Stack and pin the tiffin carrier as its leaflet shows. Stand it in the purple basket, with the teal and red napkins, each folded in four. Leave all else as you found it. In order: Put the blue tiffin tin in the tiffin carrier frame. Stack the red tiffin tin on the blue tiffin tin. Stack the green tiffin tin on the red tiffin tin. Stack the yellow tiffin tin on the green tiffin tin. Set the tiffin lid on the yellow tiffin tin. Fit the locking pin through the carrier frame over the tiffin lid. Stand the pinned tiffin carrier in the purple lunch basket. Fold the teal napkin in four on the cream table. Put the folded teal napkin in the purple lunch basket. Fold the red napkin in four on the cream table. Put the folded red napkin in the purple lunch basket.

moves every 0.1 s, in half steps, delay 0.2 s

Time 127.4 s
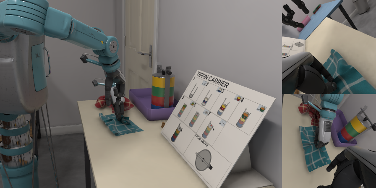C516 R471577482489598483551521583024t515520624i515574625m507543574e425501416 L473607523506600503464499593000t516459622i516444624m507455563e436526602

L500464500
L500480500
L500492500
Lt501486495
hold
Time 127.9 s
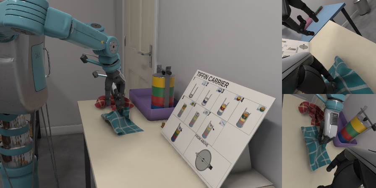C516 R471577482489598483551521583024t515520624i515574625m507543574e425501416 L473598523506600503464499593000t516459622i516444624m507455563e436521605

hold
Li503514494
hold
L501508502500498500500
L503522505500496500500i502515494
L505532509500494500500
L506536508500492500500
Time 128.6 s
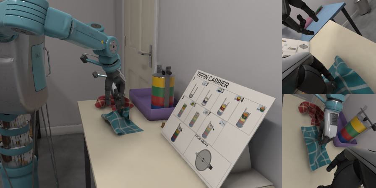C516 R471577482489598483551521583024t515520624i515574625m507543574e425501416 L473599523506600503463499593000t516458623i517443624m507455563e436521605

L506538508500492500500t501486494e497518495
L505538509500492500500e497518495
L505534509499492498500
L504528507499494498500
L505518506t501490496i501511496m500500501
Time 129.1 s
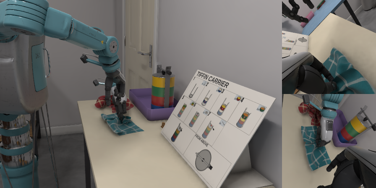C516 R471577482489598483551521583024t515520624i515574625m507543574e425501416 L475609526506600504457499590000t516458623i517443624m507455563e435526604

L502510504t499505500i499498500m500499504
Lt499520501i498485501m500501508
Lt499524502i498480502m499501509
hold
Lm500501503
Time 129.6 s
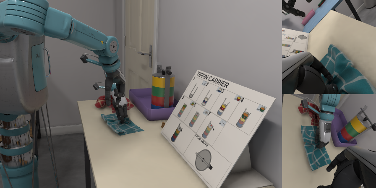C516 R471577482489598483551521583024t515520624i515574625m507543574e425501416 L475612527506600503455500590014t515473624i516431625m507456570e435529604

Lm500500502
hold
hold
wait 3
L500488500
L500470500
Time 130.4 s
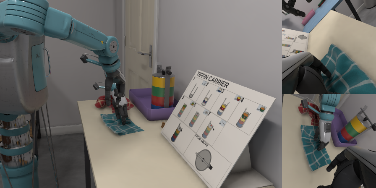C516 R471577482489598483551521583024t515520624i515574625m507543574e425501416 L475612527506600504455500589028t515483625i515423626m506456574e435529604

L498452501502498499500
L493442504503494501500t500499500i500501500
L484442513504486500500t500501500i500499500
L475448525508478498500t500499500i500501500e500464530
L467454531510472497500t500502500i500498500
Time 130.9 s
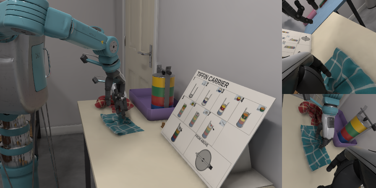C516 R471577482489598483551521583024t515520624i515574625m507543574e425501416 L475603527506600505454499589028t515483625i515423626m506456574e435524607

L463460533512468496500t500499500i500501500
L463464533512468496500t500503500i500498500
L463466533512468496500t500499500i500501500
L467470528510472497500t500503500i500498500
L476476524508478498500
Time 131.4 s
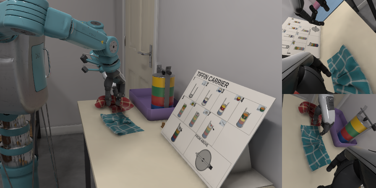C516 R471577482489598483551521583024t515520624i515574625m507543574e425501416 L466591535507599515433494574029t515483625i515423626m506456574e434517615

L485486515506486499500
hold
hold
L500500500
Lt500498500i500501500
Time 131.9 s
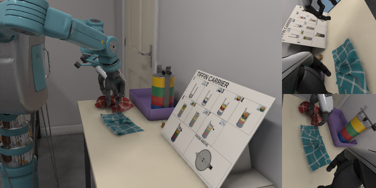C516 R471577482489598483551521583024t515520624i515574625m507543574e425501416 L461585541506597522421492561032t515486625i515421626m506456574e434515616

R505508509502496499500t500503500i500497500 L504506500498502501500
R514520522504492498500t501508499i501493499m500500499 L512514501496502502500i500502500
R524534537505486497500t500501500i500499500m500500501 L522524502492504502500
R530546550510478497500t500506499i500494499m499500500 L529532503488506504500t500493499i500508499m500500499
R535554558512474496500t499500501i499500501m499500501 L533538503488508504500t500497500i500505500m500501500
